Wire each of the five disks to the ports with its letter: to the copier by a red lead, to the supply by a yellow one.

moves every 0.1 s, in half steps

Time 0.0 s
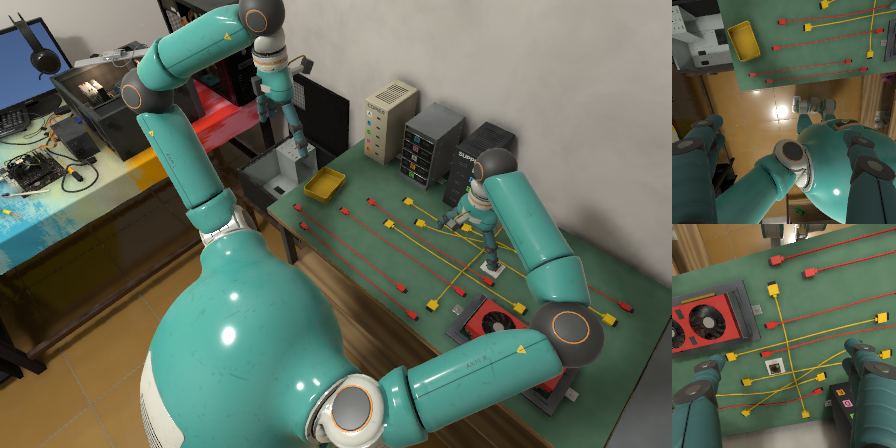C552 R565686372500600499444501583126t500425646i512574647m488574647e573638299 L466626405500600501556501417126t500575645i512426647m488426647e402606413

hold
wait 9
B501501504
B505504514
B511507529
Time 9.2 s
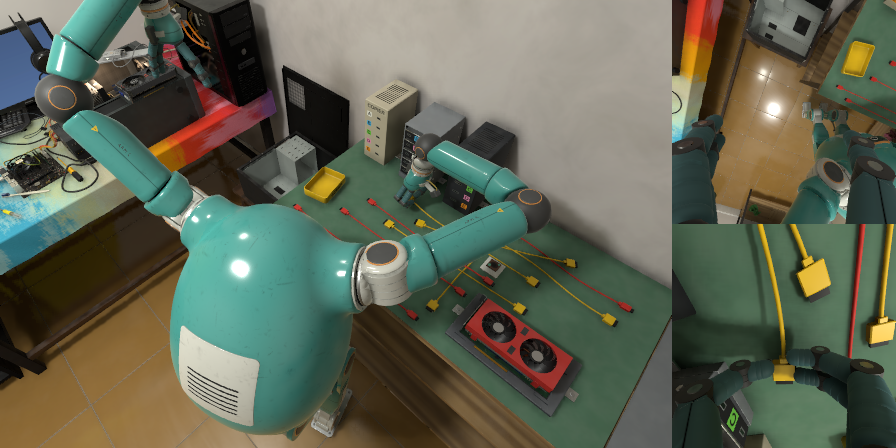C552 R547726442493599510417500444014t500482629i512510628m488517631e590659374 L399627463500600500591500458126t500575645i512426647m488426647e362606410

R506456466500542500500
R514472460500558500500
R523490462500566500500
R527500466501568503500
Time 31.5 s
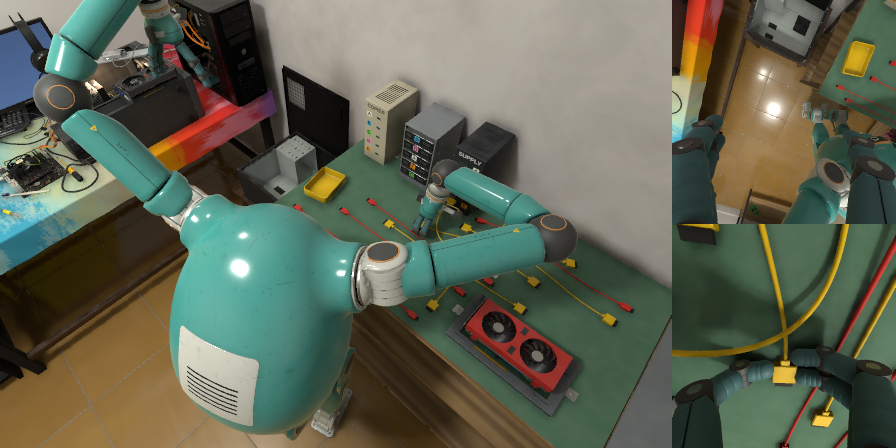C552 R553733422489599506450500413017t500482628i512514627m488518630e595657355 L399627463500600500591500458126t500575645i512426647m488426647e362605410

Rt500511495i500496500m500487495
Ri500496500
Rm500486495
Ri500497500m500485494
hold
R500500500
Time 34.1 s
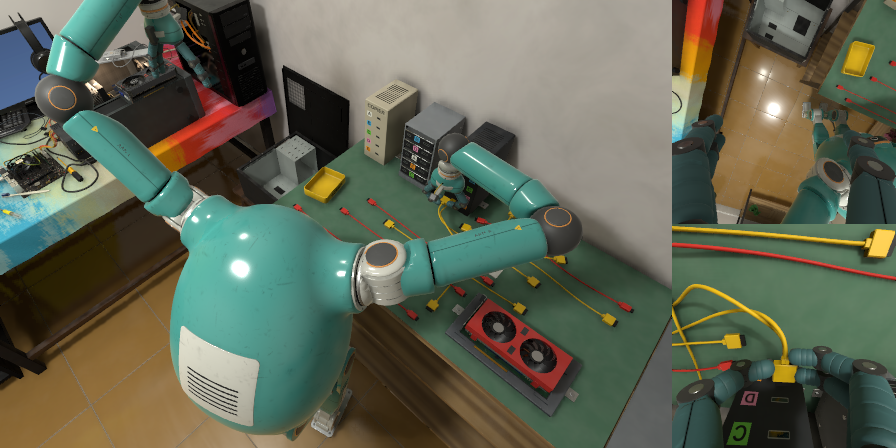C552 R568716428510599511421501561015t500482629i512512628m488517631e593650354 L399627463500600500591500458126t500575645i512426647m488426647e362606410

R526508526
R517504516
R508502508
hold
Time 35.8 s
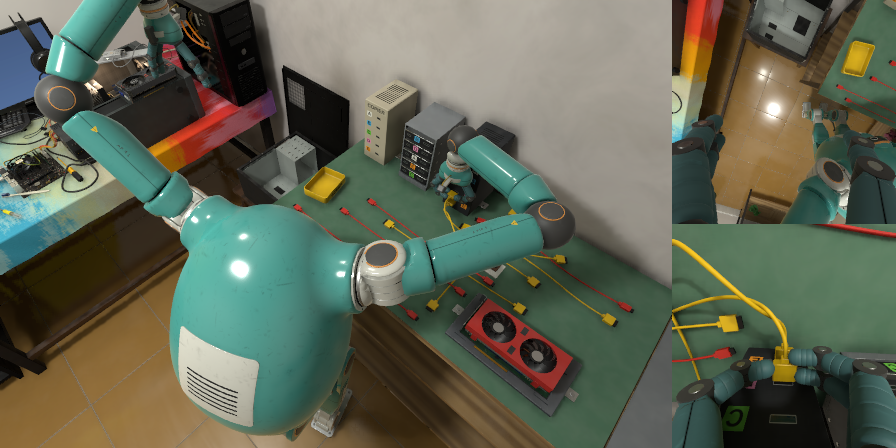C552 R573716434508599509422501563015t500482629i512512628m488517631e593652359 L399627463500600501591500458126t500575645i512426647m488426647e362606410

hold
hold
R508500508
R512500512
R515500515
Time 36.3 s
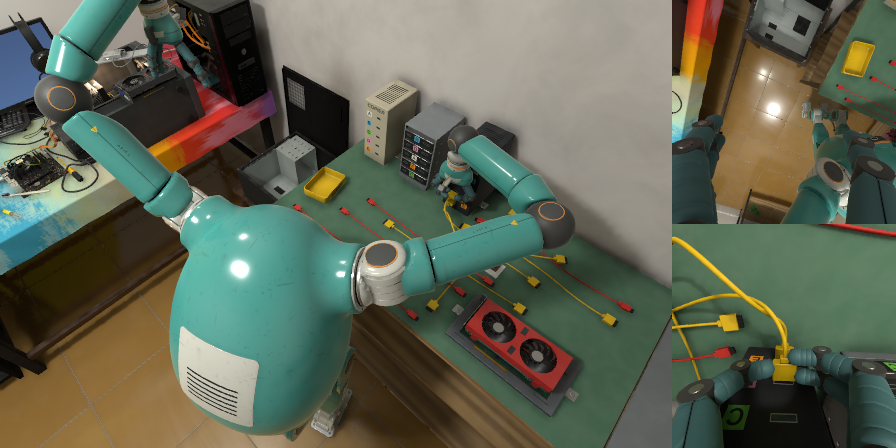C552 R574716434508599509422501563015t500482629i512512628m488517631e593652359 L399626463500600501591500458126t500575645i512426647m488426647e362606410

R515502515
R515502515
R519500517t500511493m500487494
R519500517
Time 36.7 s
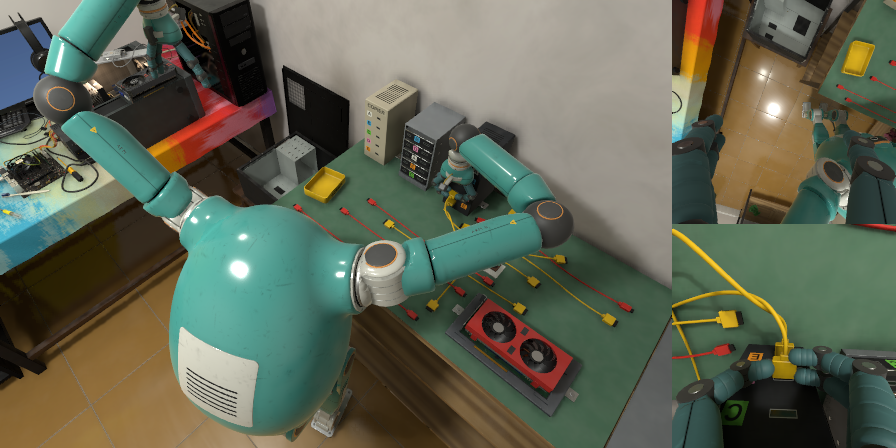C552 R575716435508599508422501562015t500482629i512512628m488517631e593652360 L398626462500600501591500458126t500575645i512426647m488426647e362606410

hold
R514500512
R505502504
R500502500
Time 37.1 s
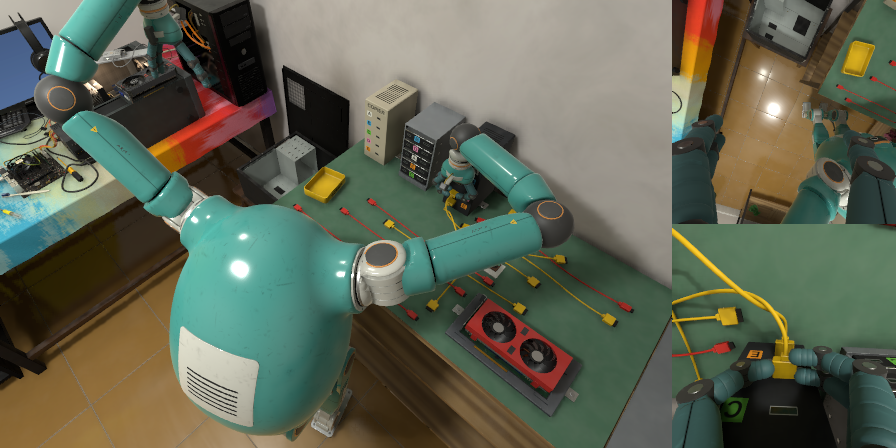C552 R575716436508599509422501562015t500482629i512512628m488517631e593652360 L399626463500600501591500458126t500575645i512426647m488426647e362606410

R496502494
R494502493
R495500496t500510494i500496498m500488494
Rt500511494i500495498m500487494
hold
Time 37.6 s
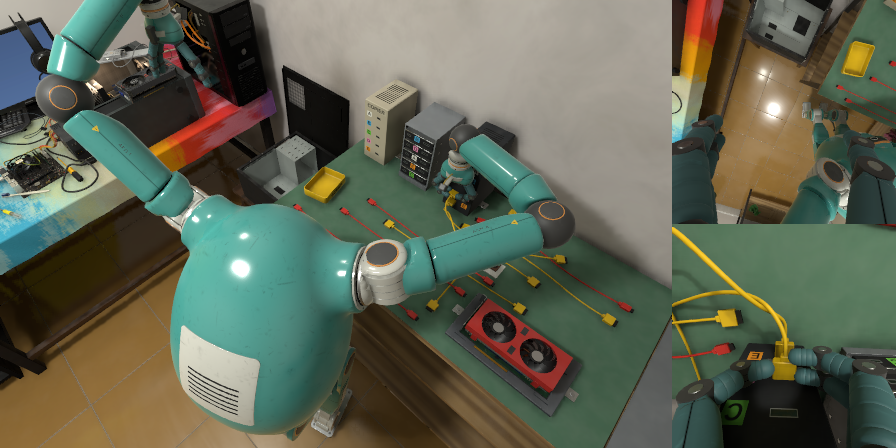C552 R575716436508599509422501563015t500482629i512512628m488517631e593652359 L399627463500600500591500458126t500575645i512426647m488426647e362606410

R500500500500500500500
Rt500511493
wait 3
Rt500505498i500498499m500494498
Rt500499500i500500501m500499500
Rt500498500i500502500m500502500
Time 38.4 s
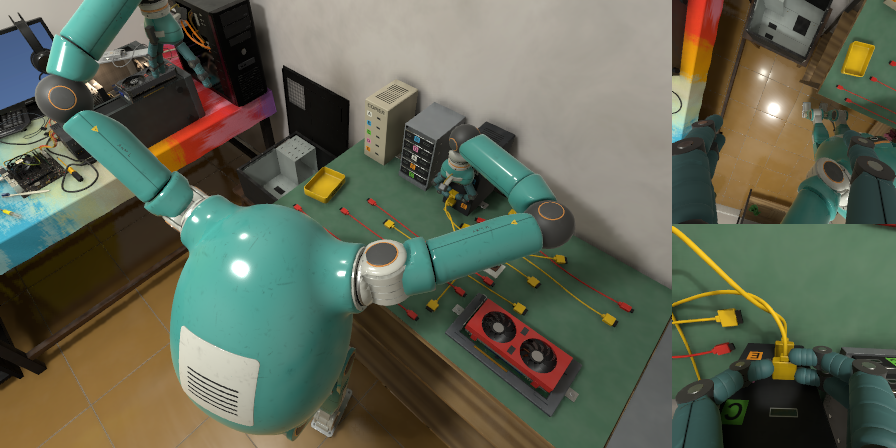C552 R575716436508599509422501563017t500481630i512513629m488518632e593652359 L399627463500600500591500458126t500575645i512426647m488426647e362606410

Rt500497500i500503500m500503500
Rt500497500i500504500m500504500
Rt500493500i500510501m500508500
Rt500495500i500509501m500506499
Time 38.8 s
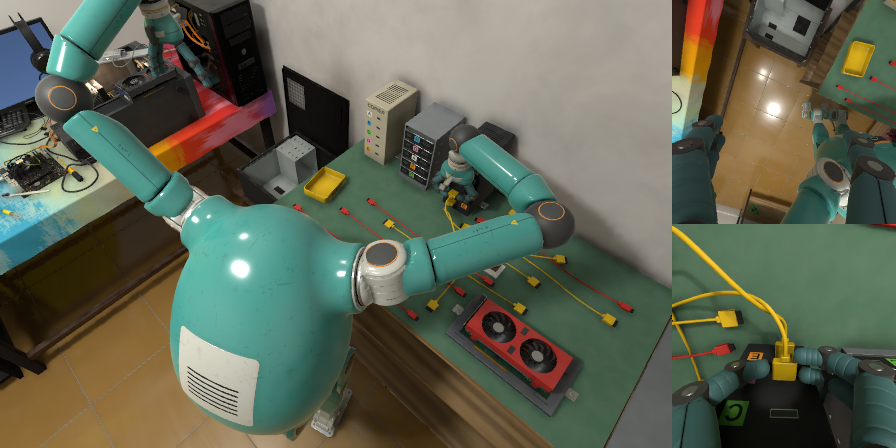C552 R575716435508599509422501563028t500476629i512519630m488523632e593652359 L399627463500600500591500458126t500575645i512426647m488426647e362606410

Ri500507501m500503499
Ri500504501
hold
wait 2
R491488490
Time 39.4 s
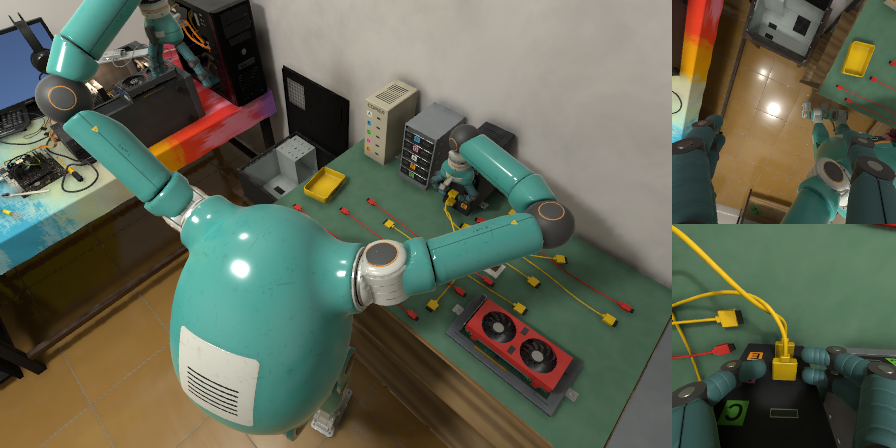C552 R575716436508599509422501563034t500474629i512525631m488525631e593652359 L399627463500600500591500458126t500575645i512426647m488426647e362606410

R479472478
R474460463498486499500
R475456451498464499500
R485466448500446500500
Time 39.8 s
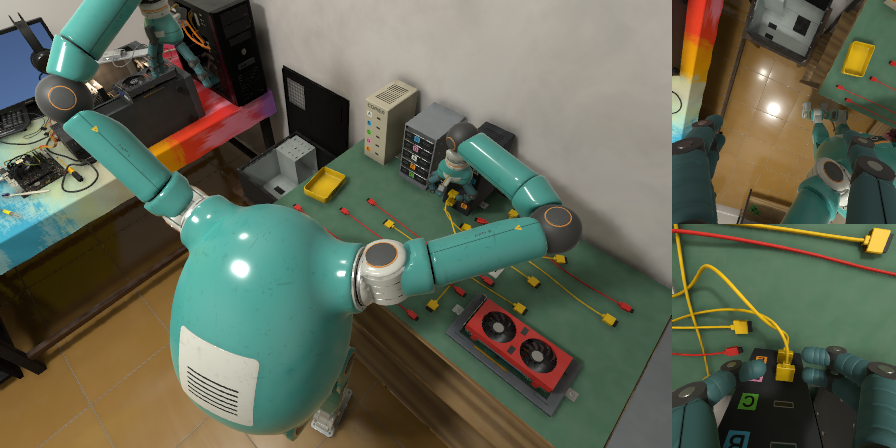C552 R570708428508599510415501552034t500474629i512525631m488525631e593649353 L399627463500600500591500458126t500575645i512426647m488426647e362606410

R494486452499434502500
R501498455499430502500
R506500459500430500500
R507502462500428500500
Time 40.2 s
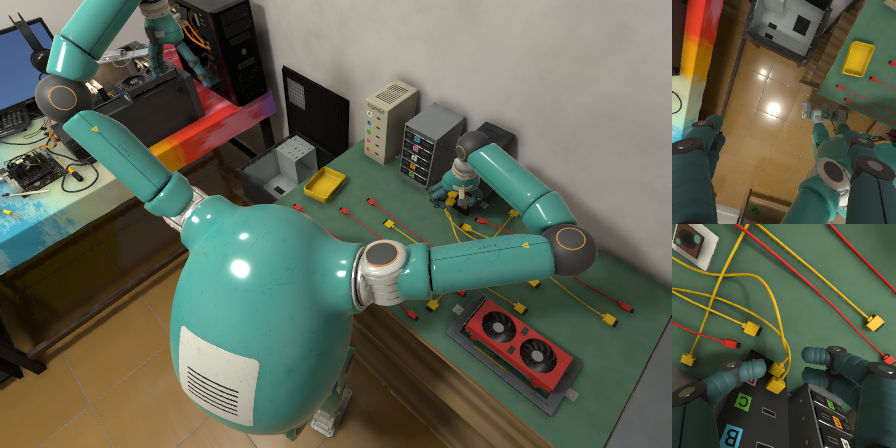C552 R570706418501599512400501503034t500474629i512525631m488525631e593648340 L399627463500600500591500458126t500575645i512426647m488426647e362606410

R509502463498428499500
R512500466498428499500
R515500469500428500500
R524502478500428500500
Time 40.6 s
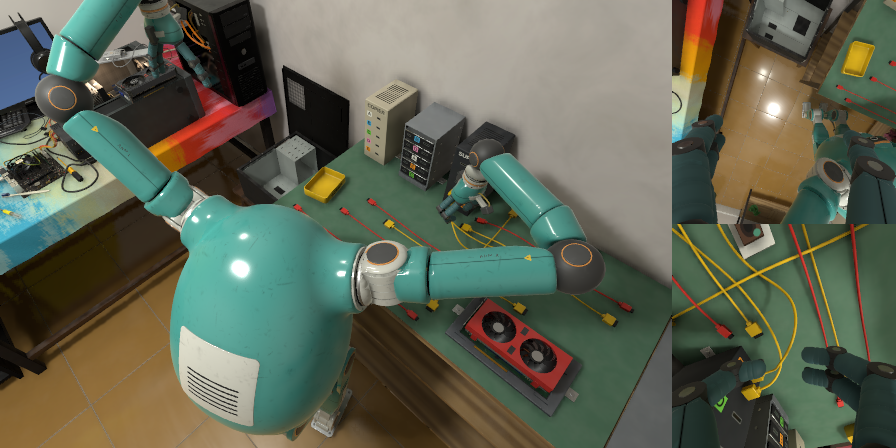C552 R572707411495599511410500457034t500474629i512525631m488525631e592647331 L399627463500600500591500458126t500575645i512426647m488426647e362606410

R535502489498428499500
R550512510498436499500
R565526536500450500500
R555548538500468500500e509514541
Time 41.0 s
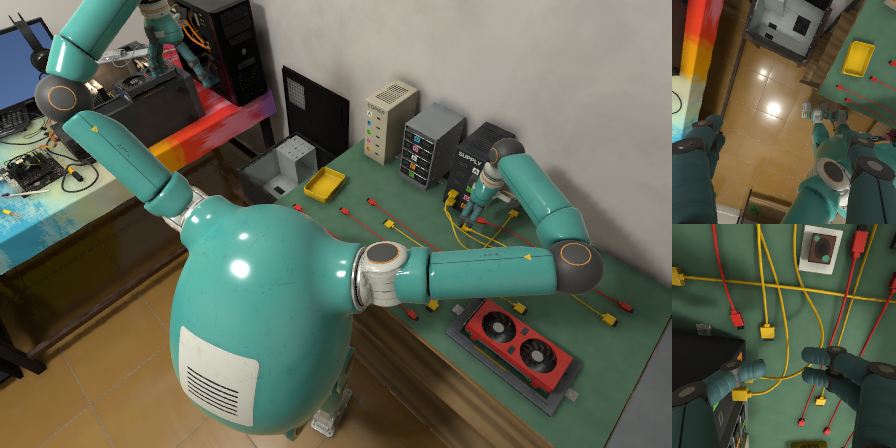C552 R583709412489599506445500417034t500474629i512525631m488525631e593648334 L399627463500600500591500458126t500575645i512426647m488426647e362606410

R530568521
R510566506501496498500
R501550498
R498528499
